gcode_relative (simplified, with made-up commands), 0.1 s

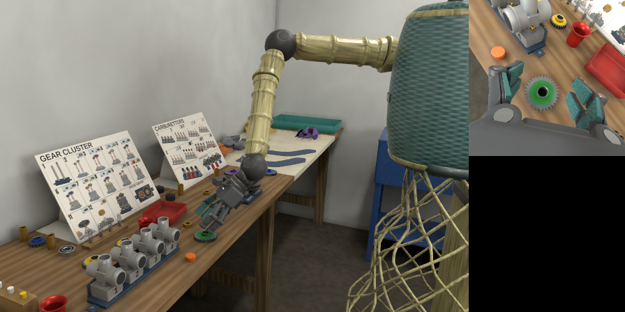R 742 280 62, 61 32 -73, 47 -88 0, 87. Base. Camera 392 1340 601, 23 -93 -28, -97 -24 2

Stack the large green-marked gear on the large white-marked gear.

G91 G1 X0.8 Y1.0 Z-3.0
